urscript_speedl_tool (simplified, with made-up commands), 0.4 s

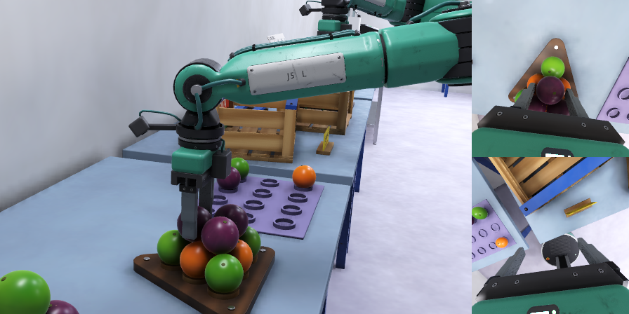R 258 149 1486, 0 100 0, 49 0 87, 110. L -44 321 787, 0 100 0, 26 0 97, 63. Camera 415, 1 27 96, 100 -4 0

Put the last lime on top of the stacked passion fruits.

right: speedl(in_tool([0.000, 0.000, 0.000, 0.00, 0.00, 0.00]), a=5)
right: rq_move(0)
left: speedl(in_tool([0.000, 0.001, -0.033, 0.03, 0.01, 0.00]), a=5)
left: rq_move(98)
